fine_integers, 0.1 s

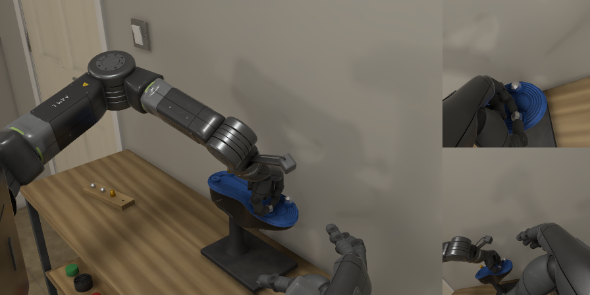R 462 -100 356, -21 95 -22, 93 26 25, 96, tips 15 -12 123, 21 106 124, 4 106 125, -13 107 122, -28 104 102. L 531 246 205, -1 0 -100, -73 -68 1, 4, tips 18 -33 106, 18 -59 107, 7 -44 68, -9 -40 60, -21 -40 55. Base. Camera 246 -622 785, 20 88 -43, 97 -24 -6
46211,-10014,35630,-10117,-16626,-11222,9600,1495,-1204,12306,2111,10565,12424,395,10633,12532,-1255,10669,12162,-2814,10437,10222,53132,24612,20543,28743,-12586,-166,381,1769,-3288,10647,1835,-5949,10698,659,-4387,6796,-948,-4034,6039,-2093,-3985,5466,0,0,0

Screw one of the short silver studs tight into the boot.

46246,-9962,35584,-10119,-16633,-11213,9600,1492,-1200,12307,2112,10562,12425,393,10631,12533,-1256,10666,12164,-2815,10434,10224,53309,24736,20452,24652,-19446,-97,0,1865,-3930,10299,1936,-5492,10448,658,-4386,6582,-949,-4083,5768,-2075,-3986,5332,11,1,-1
